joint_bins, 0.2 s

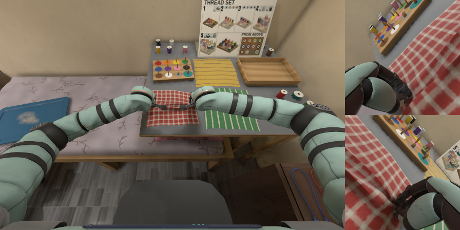R joints 62 43 -70 103 54 -87 104, 525 -102 11, 0 0 -100, 100 1 0, 0, tips 16 40 99, 21 50 104, 4 49 104. L joints 52 36 -55 102 51 -95 97, 523 95 11, 0 0 -100, -100 -1 0, 0, tips 10 -43 100, 18 -44 103, 3 -58 104. Torso joints 234. Base. Head 0 50. Camera 138 -1 544, 53 0 -85, 0 -100 0

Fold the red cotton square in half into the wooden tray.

128 128 128 128 128 128 128 0 129 130 127 128 127 128 128 126 127 128 128 128 128 128 128 128 4 128 127 128 128 130 128 128 128 128 128 128 128 128 128 128
